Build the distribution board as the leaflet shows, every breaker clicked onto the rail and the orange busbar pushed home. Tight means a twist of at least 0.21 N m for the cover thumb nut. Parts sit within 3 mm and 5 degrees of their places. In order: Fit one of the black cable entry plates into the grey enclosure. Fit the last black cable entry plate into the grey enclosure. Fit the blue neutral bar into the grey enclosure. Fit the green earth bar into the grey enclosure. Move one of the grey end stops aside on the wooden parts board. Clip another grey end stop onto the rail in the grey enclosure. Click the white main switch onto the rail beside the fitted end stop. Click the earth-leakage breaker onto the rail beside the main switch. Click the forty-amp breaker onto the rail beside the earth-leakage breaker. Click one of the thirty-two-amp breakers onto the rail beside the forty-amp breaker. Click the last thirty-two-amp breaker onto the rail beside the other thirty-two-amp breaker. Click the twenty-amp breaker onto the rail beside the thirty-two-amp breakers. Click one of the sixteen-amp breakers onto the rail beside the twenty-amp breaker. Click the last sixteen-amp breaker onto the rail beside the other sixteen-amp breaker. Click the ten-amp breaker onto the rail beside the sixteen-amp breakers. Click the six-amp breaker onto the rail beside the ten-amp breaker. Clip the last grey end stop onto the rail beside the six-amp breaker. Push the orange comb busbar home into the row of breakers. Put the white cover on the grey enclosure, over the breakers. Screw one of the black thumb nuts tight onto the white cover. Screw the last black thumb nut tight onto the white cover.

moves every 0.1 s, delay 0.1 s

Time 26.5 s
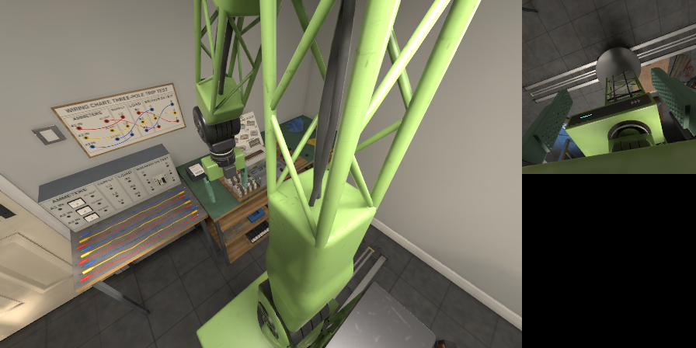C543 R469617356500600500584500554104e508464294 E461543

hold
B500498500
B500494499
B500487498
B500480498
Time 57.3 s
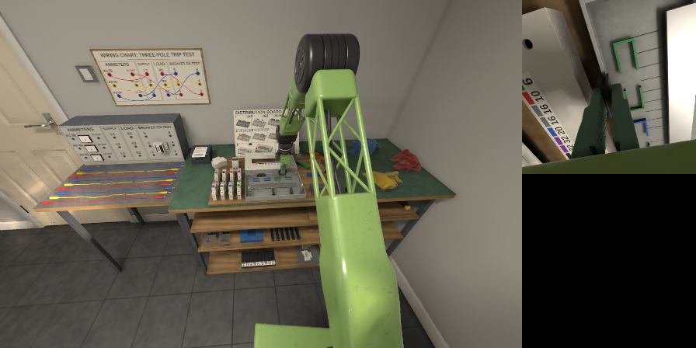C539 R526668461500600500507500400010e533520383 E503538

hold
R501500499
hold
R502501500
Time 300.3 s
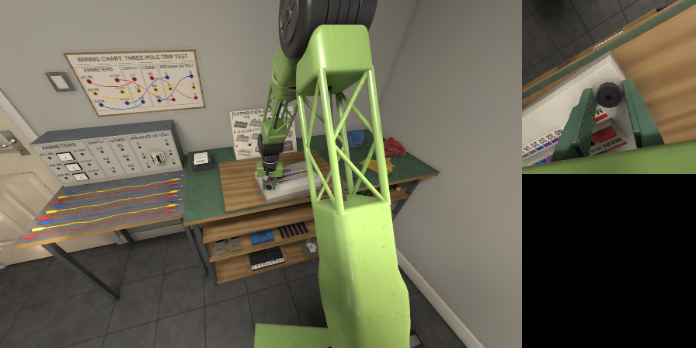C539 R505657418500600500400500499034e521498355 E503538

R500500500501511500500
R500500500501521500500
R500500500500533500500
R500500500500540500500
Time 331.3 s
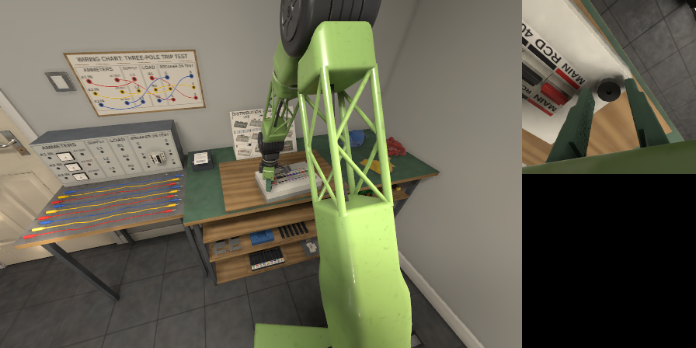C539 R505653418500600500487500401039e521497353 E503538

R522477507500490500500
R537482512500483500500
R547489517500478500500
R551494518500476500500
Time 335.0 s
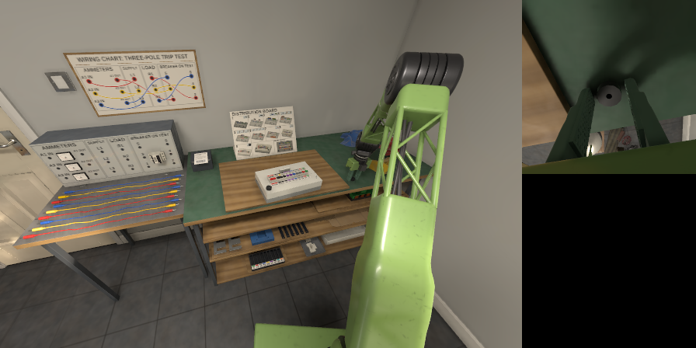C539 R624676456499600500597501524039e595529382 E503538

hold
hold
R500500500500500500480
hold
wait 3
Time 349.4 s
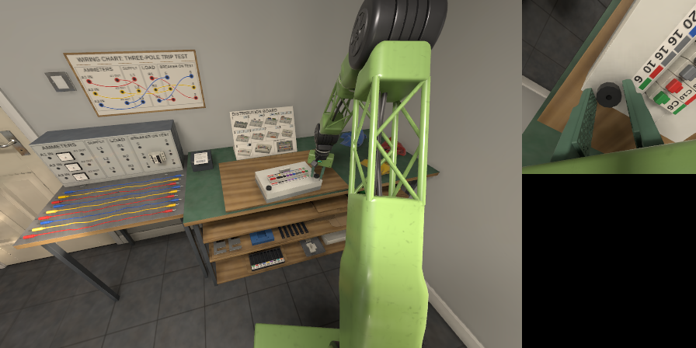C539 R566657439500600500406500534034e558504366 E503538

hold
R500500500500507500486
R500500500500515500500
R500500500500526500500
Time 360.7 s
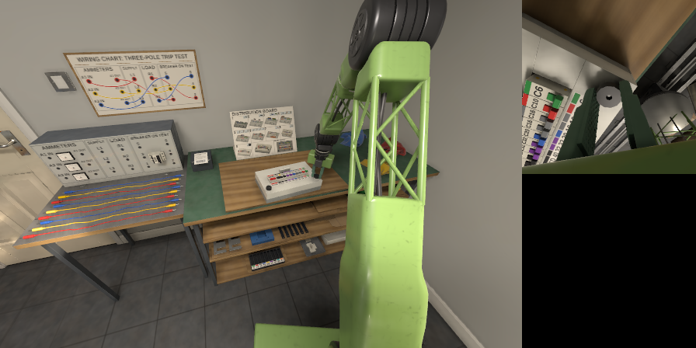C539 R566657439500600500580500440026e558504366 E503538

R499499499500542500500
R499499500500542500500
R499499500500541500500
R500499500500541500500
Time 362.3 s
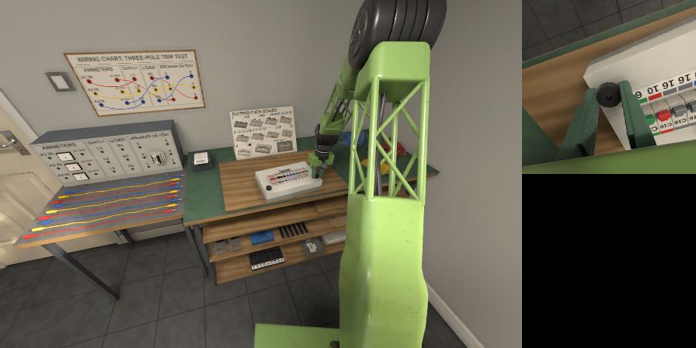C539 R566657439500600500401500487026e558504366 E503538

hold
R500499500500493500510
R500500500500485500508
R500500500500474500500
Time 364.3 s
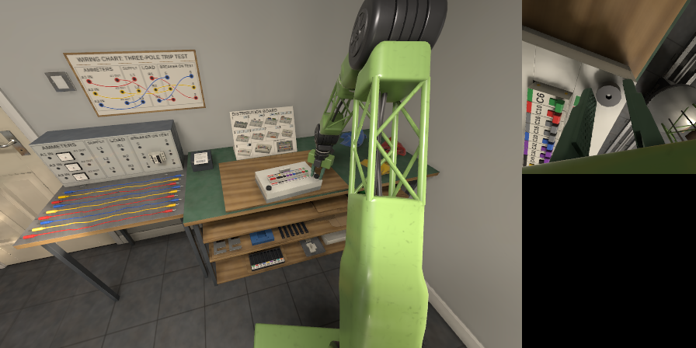C539 R566657439500600500586500449034e558504366 E503538

R500500500500459500500
R500500500500459500500
R500500500500459500500
R500500500500458500500
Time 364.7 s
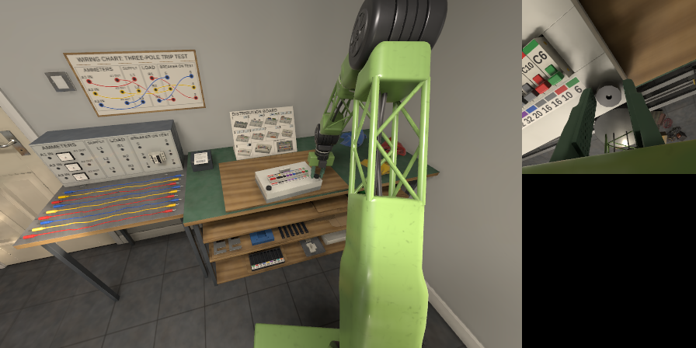C539 R566657439500600500599500516034e558504366 E503538

R500500500500458499500
R500500500500459499500
R500500500500459500500
R500500500500459500500
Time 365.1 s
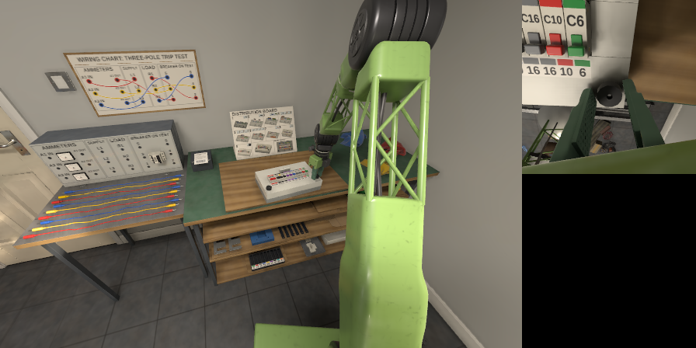C539 R566657439500600500570500571034e558504366 E503538

R500500500500459500500
R500500500500459500500
R500500500500459500500
R500500500500459500500
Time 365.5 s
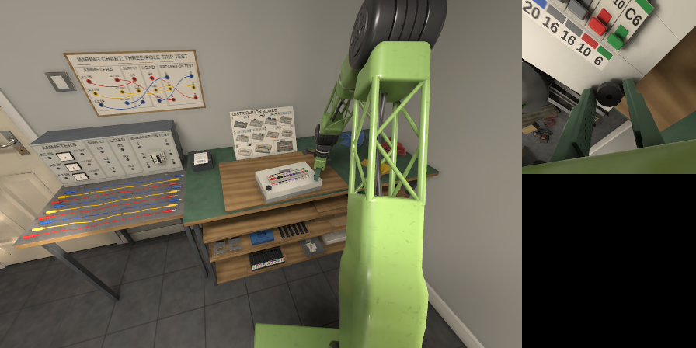C539 R566657439500600500523500597034e558504366 E503538

R500500500500459500500
R500500500500459500500
R500500500500458500500
R500500500500458500500
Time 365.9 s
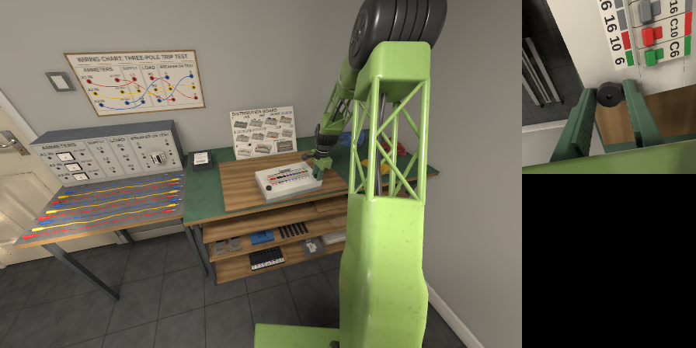C539 R566657439500600500462500592034e558504366 E503538

R500500500500459500500
R500500500500459500500
R500500500500459500500
R500500500500470500500
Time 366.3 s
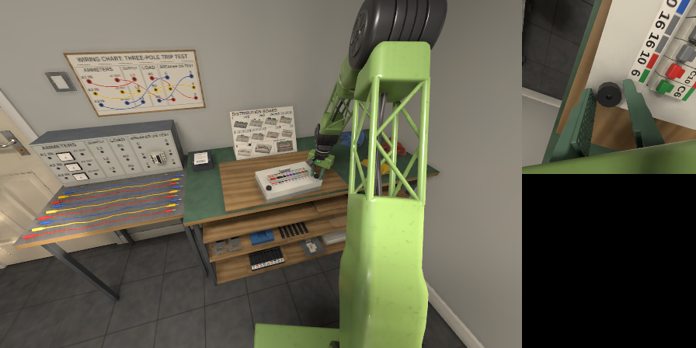C539 R566657439500600500411500546034e558504366 E503538

R500500500500486500500
hold
hold
R500500500500502500485
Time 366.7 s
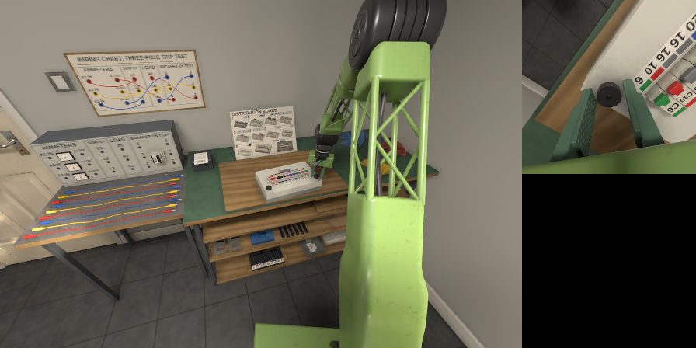C539 R566657439500600500406500534034e558504366 E503538

R500500500500507500500
R500500500500514500500
R500500500500526500500
R500500500500536500500
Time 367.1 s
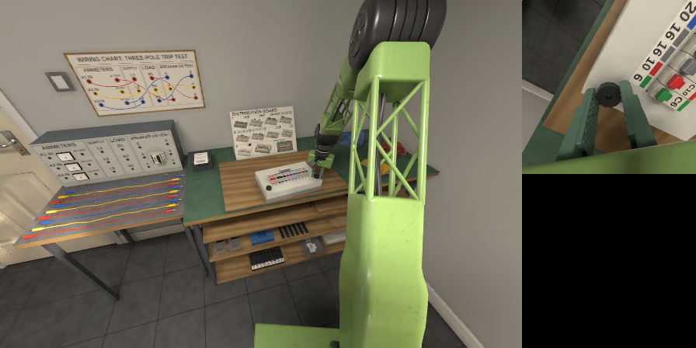C539 R566657439500600500416500554027e558504366 E503538

R500499500500540500500
R500499500500541500490
R500499500500542500500
R500499500500542500500
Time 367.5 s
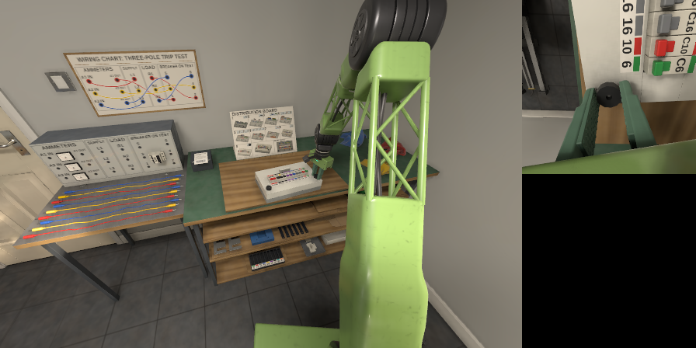C539 R566657439500600500463500593027e558504366 E503538

R500499500500541500500
R500499500500541500500
R500499500500541500500
R500499500500541500500
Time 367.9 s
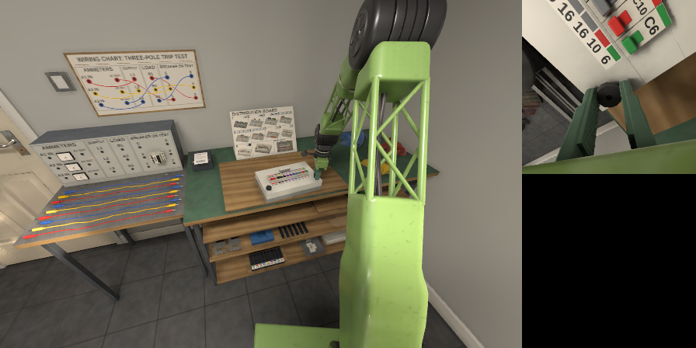C539 R566657439500600500517500599027e558504366 E503538

R500499500500542500500
R500499500500542500500
R500499500500541500500
R500499500500541500500
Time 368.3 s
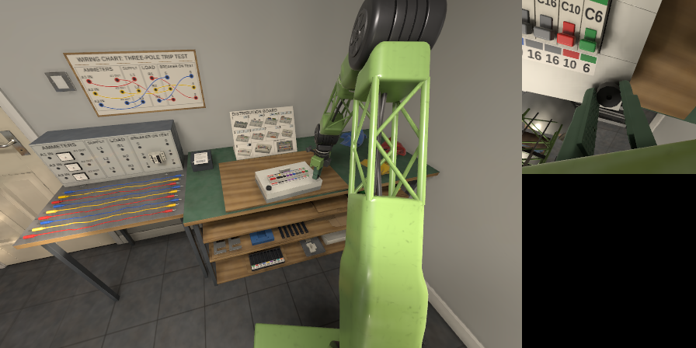C539 R566657439500600500571500570027e558504366 E503538

R500499500500541500500
R500499500500541500500
R500499500500542500500
R500499500500542500500
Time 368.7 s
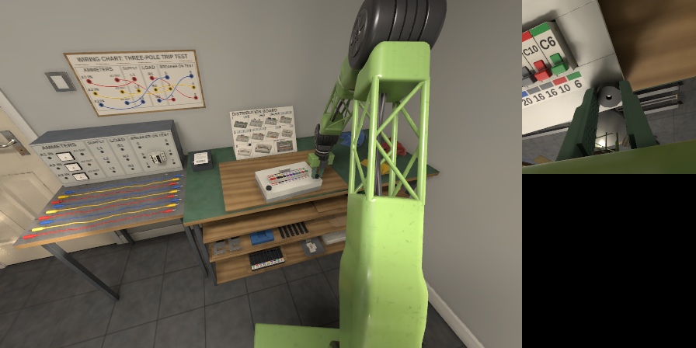C539 R566657439500600500599500515027e558504366 E503538

R500499500500541500500
R500499500500541500500
R500499500500541500500
R500499500500542500500
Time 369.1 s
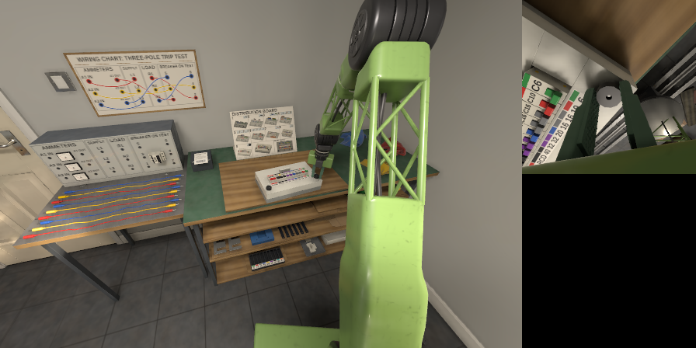C539 R566657439500600500585500448027e558504366 E503538

R500499500500542500500
R500499500500541500500
R500499500500541500500
R500499500500541500500
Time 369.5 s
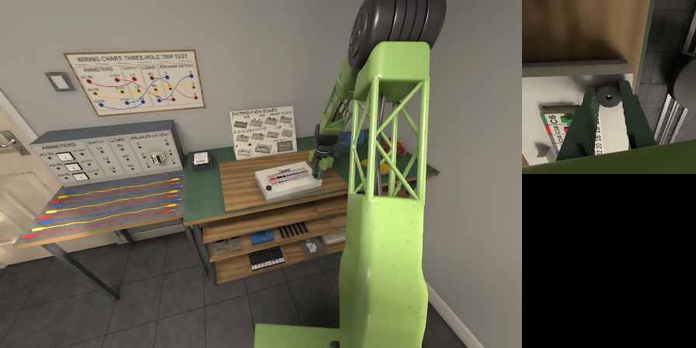C539 R566657439500600500545500411027e558504366 E503538

R500499500500541500500
R500499500500542500500
R500499500500542500500
R500499500500541500500
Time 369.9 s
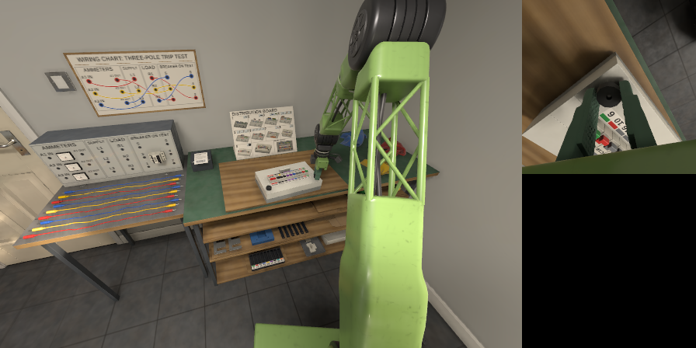C539 R566657439500600500484500401027e558505366 E503538

R500499500500541500500
R500499500500541500500
R500499500500541500500
R500499500500542500500
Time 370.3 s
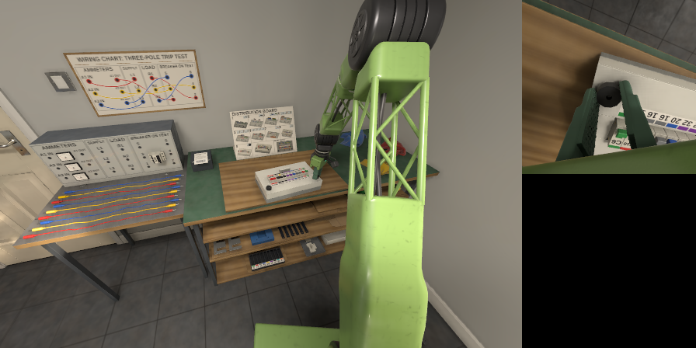C539 R566657439500600500430500429027e558505366 E503538

R500499500500542500500
R500499500500541500500
R500499500500530500500
R500499500500514500500
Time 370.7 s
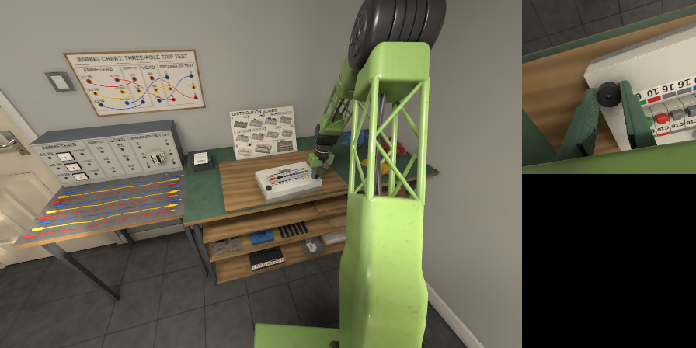C539 R566657439500600500402500481027e558505366 E503538

hold
hold
R500499500500493500510
R500499500500485500507
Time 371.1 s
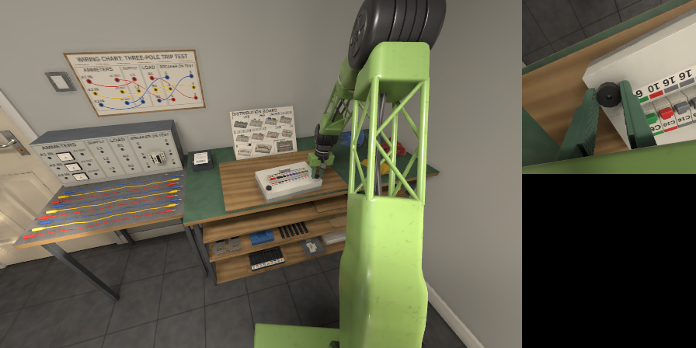C539 R566657439500600500401500487027e558505366 E503538

R500499500500474500500
R500500500500465500500
R500501500500461500500
R500500500500460500500
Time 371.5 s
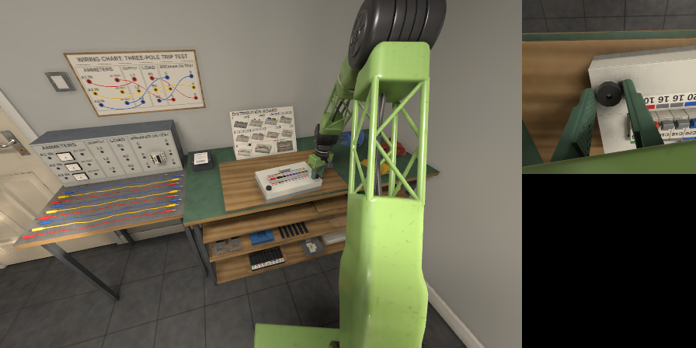C539 R566657439500600500415500447034e558504366 E503538

R500500500500460500500
R500500500500460500500
R500500500500460500500
R500500500500460500500
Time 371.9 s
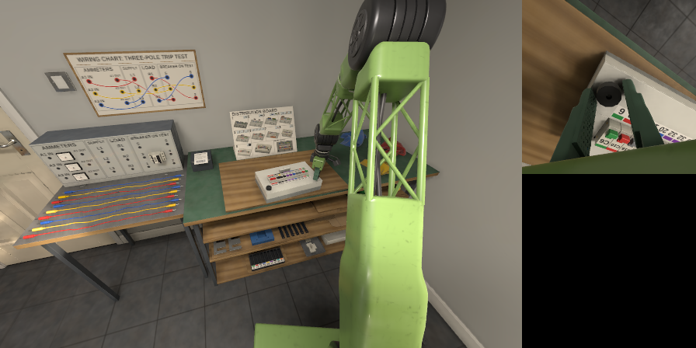C539 R566657439500600500461500408034e558504366 E503538

R500500500500460500500
R500500500500460500500
R500500500500460500500
R500500500500460500500
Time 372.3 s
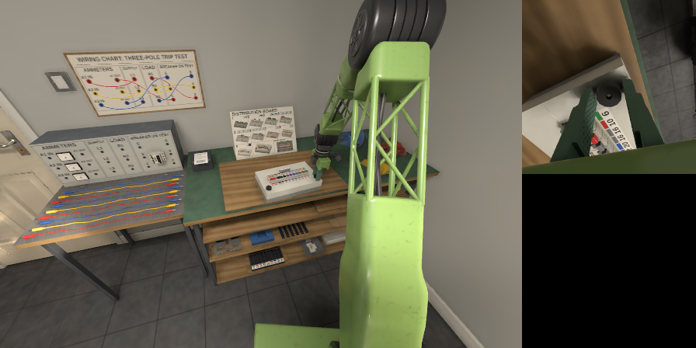C539 R566657439500600500528500404034e558504366 E503538

R500500500500461500500
R500500500500461500500
R500500500500460500500
R500500500500460500500
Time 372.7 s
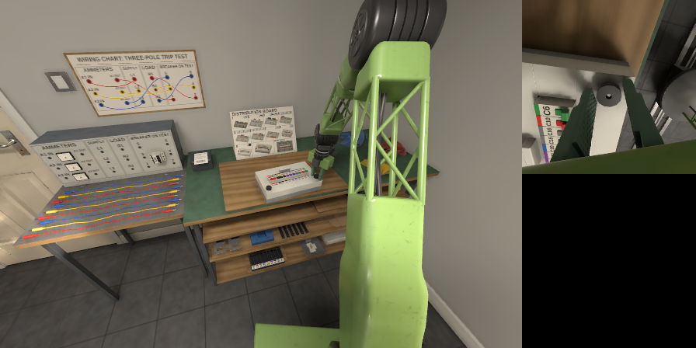C539 R566657439500600500577500436034e558504366 E503538

R500500500500460500500
R500500500500460500500
R500500500500460500500
R500500500500460500500
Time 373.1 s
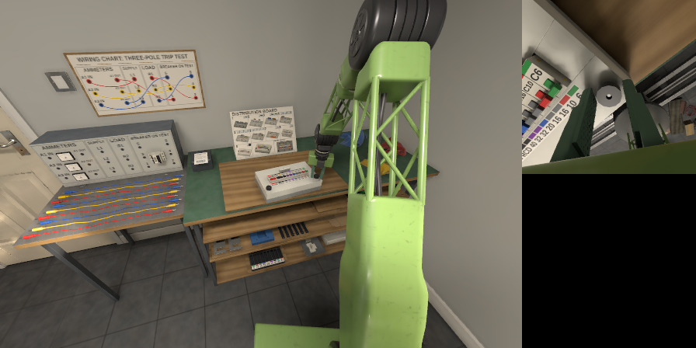C539 R566657439500600500599500484034e558504366 E503538

R500500500500460500500
R500500500500460500500
R500500500500460499500
R500500500500460499500
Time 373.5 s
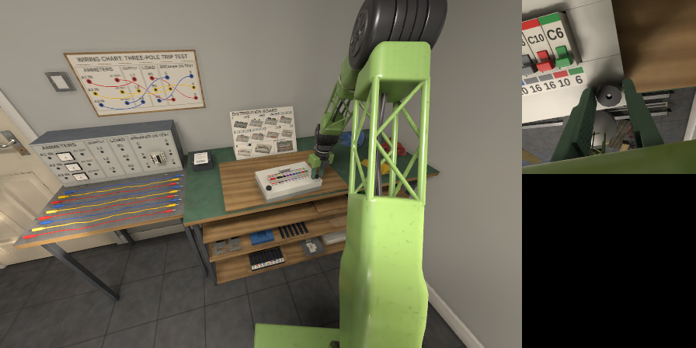C539 R566657439500600500590500543034e558504366 E503538

R500500500500460500500
R500500500500460500500
R500500500500463500500
R500500500500477500500
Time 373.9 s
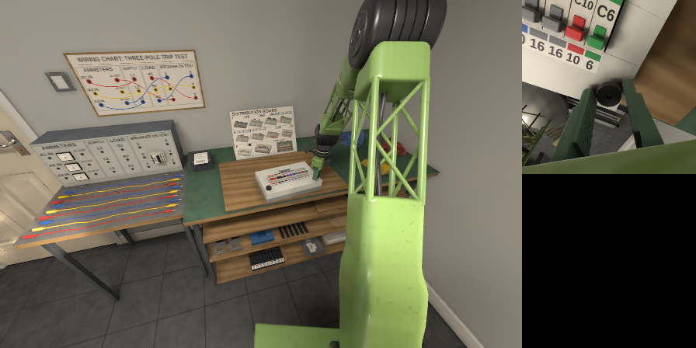C539 R566657439500600500550500587034e558504366 E503538

hold
hold
hold
R499500500500507500486
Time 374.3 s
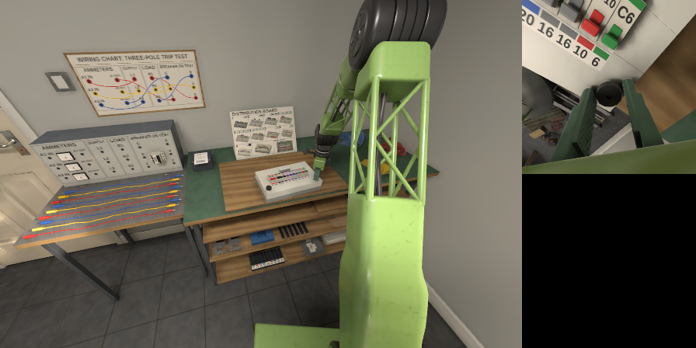C539 R566657439500600500538500593034e558504366 E503538

R499500500500515500500
R500500500500525500500
R500500499499535500500
R500500499499540500500
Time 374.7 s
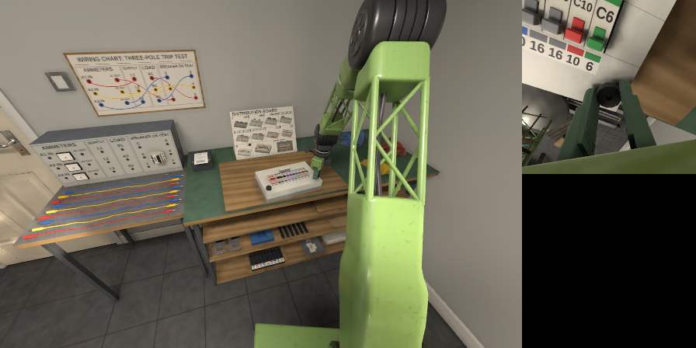C539 R566657439500600500562500578026e558504366 E503538

R500500499500540500500
R500500499500540500490
R500500499500540500500
R500500499500540500500
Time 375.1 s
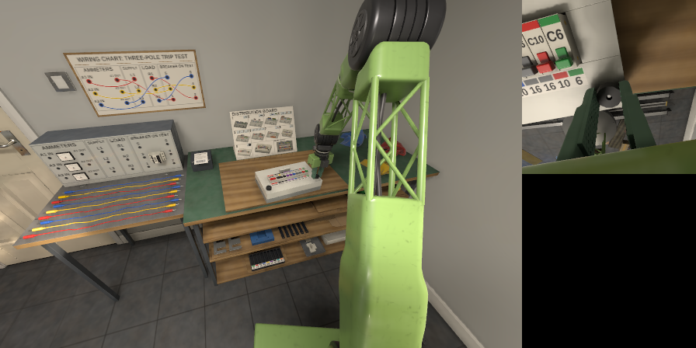C539 R566657439500600500596500529026e558504366 E503538

R500500499500540500500
R500500499500541500500
R500500499500541500500
R499499499500540500500
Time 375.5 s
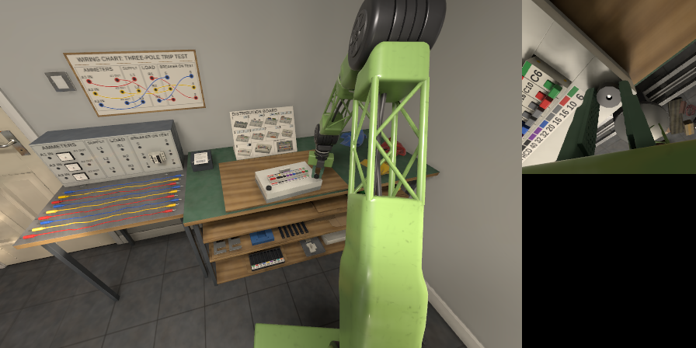C539 R566657439500600500595500469026e558504366 E503538

R499499499500540500500
R499499499500540501500
R499499499500540501500
R499499499500540500500
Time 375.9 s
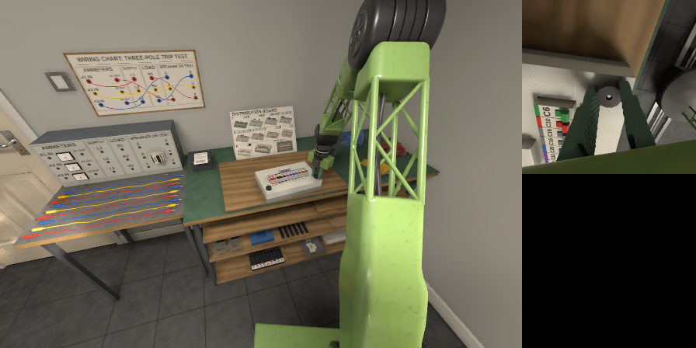C539 R566657439500600500561500421026e558504366 E503538

R499499499500540500500
R499499500500532500500
R499499500500521500500
R499499500500516501500
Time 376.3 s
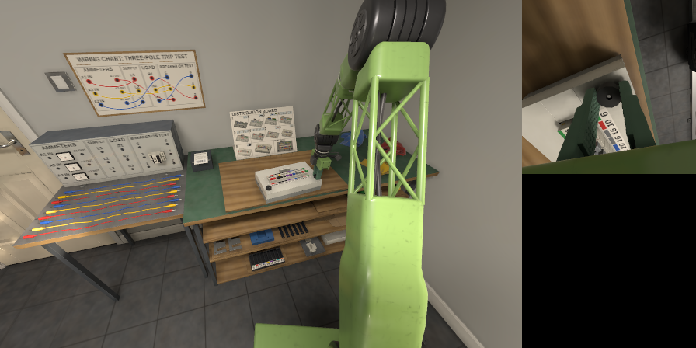C539 R566657439501600500515500401026e558505366 E503538

R500500500500498500500
hold
hold
hold
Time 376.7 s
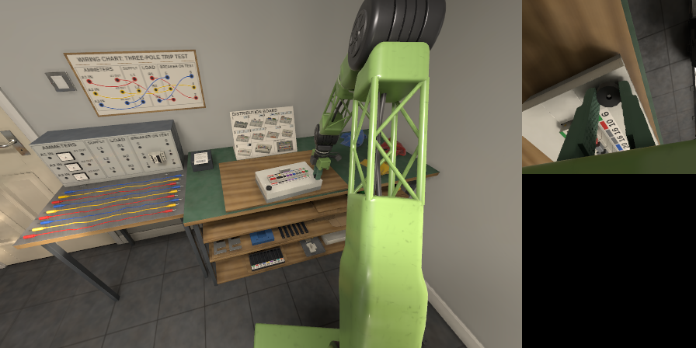C539 R567657439501600500514500401025e558505366 E503538

hold
R500500500500508500500
R500500500500516500500
R500500500500518500500
R500500500500515500500
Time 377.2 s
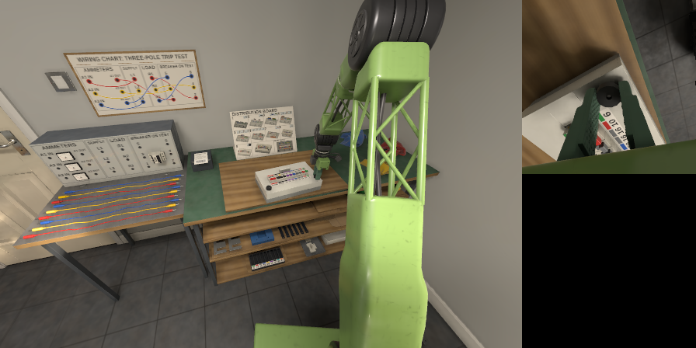C539 R566657439501600500504500400025e558505366 E503538

R500500500500509500500
R500500500500505500500
hold
hold
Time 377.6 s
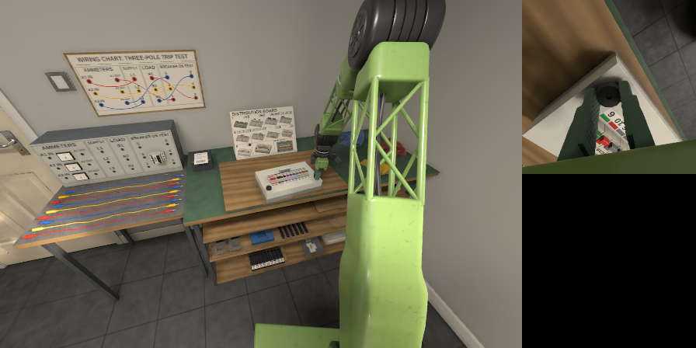C539 R566657439501600500491500400025e558505366 E503538

R500500500500502500510
hold
hold
hold
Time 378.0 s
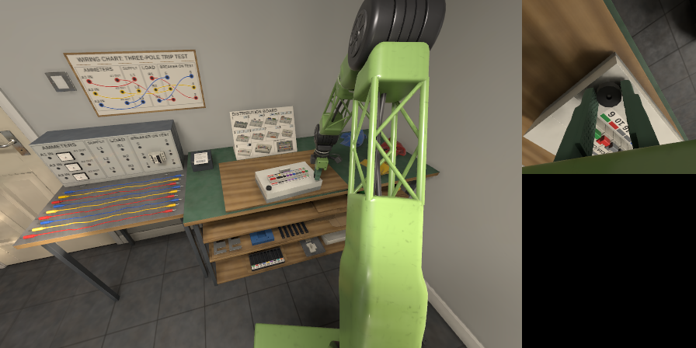C539 R566657439501600500490500401035e558505366 E503538

R500499500500500500500
R500492500500499500500
R500482500500498500500
R500471497
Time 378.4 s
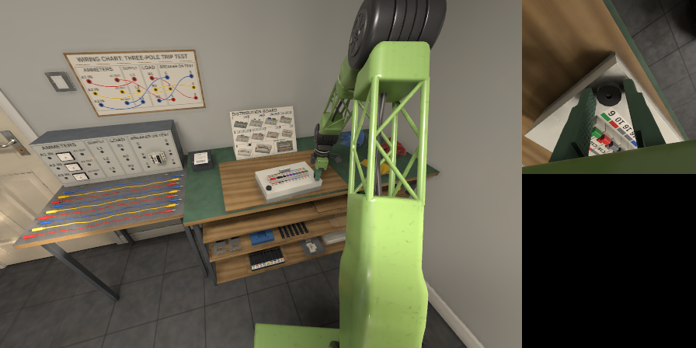C539 R566655439501600500491500400035e557503364 E503538

R500464494
R499462487
R498464481
R498467479
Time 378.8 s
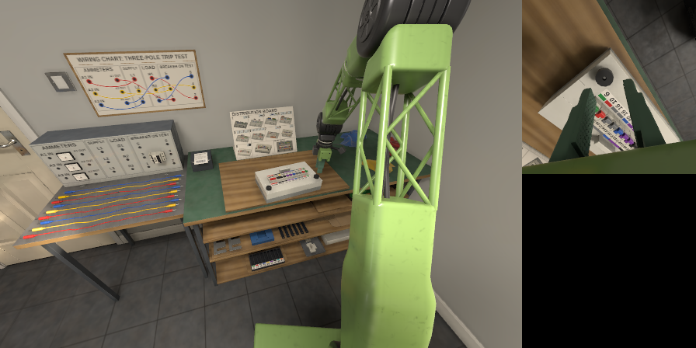C539 R566640435501600500491500400035e556494351 E503538

R498470480
R498478485
R498486489
R499494495
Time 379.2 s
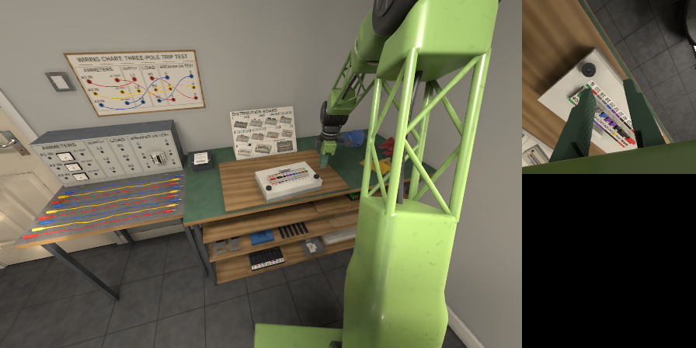C539 R565629428501600500491500400035e555488343 E503538

hold
hold
hold
hold
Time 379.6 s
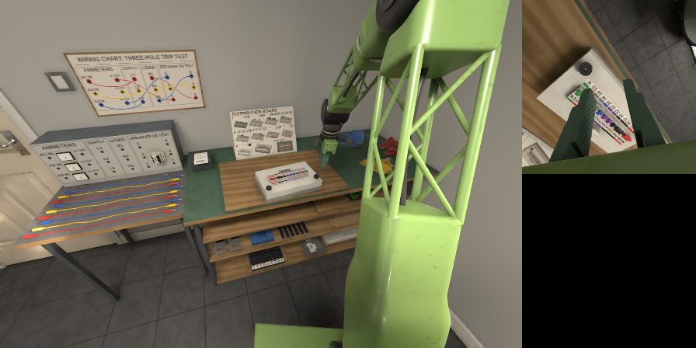C539 R565627427501600500491500400035e555487341 E503538

hold
hold
hold
hold
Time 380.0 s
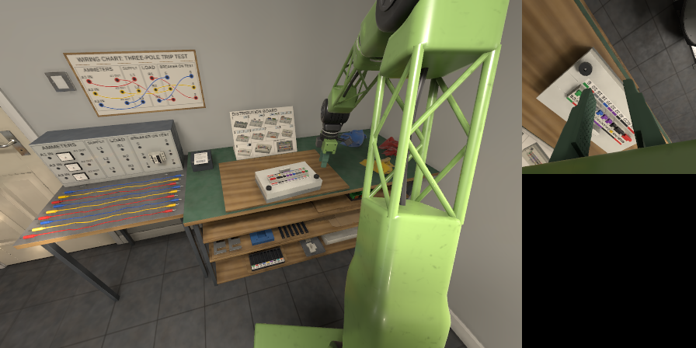C539 R565627427501600500491500400035e555487341 E503538

hold
hold
hold
hold
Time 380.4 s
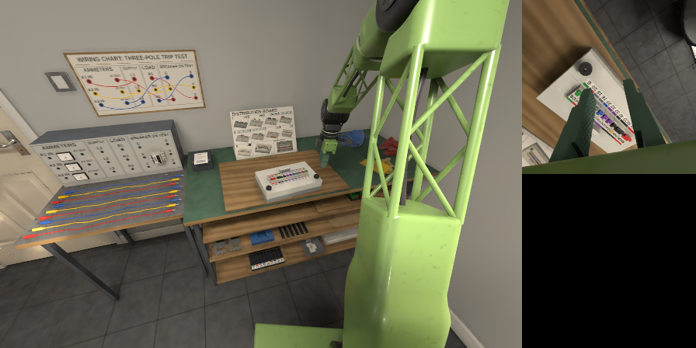C539 R565627427501600500491500400035e555487341 E503538

done
